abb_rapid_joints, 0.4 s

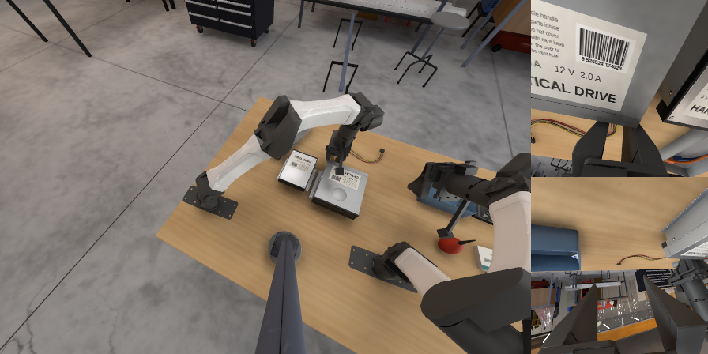R joints -25 -33 136 41 58 -37, 305 -337 122, 68 28 -68, -39 92 -1, 75. L joints 49 56 43 77 95 47, 361 -72 27, 11 0 -99, 3 100 0, 20. Camera -99 24 628, 46 17 -87, 36 -93 0
T_ROB_R: MoveAbsJ [-24.8,-33.1,136.1,40.6,57.5,-37.1], vmax, fine, tool0;
T_ROB_R: g_MoveTo 75.0;
T_ROB_L: MoveAbsJ [48.9,55.8,43.0,76.9,94.9,46.7], vmax, fine, tool0;
T_ROB_L: g_MoveTo 20.2;

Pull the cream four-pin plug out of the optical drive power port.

T_ROB_L: MoveAbsJ [49.1,56.7,41.4,76.9,94.1,41.0], vmax, fine, tool0;
T_ROB_L: g_MoveTo 10.1;
